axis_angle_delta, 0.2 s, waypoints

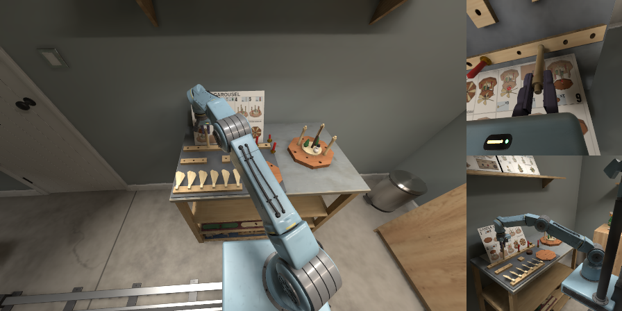R 680 304 142, -1 0 -100, 0 100 0, 16. Base. Camera 19 181 661, 68 -3 -73, -5 -100 0

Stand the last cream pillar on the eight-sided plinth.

position: 0.0 0.0 0.9; rotation: -0.78 -0.57 0.28 0.1; gripper: 0.0
base: 0.0 0.0 0.0
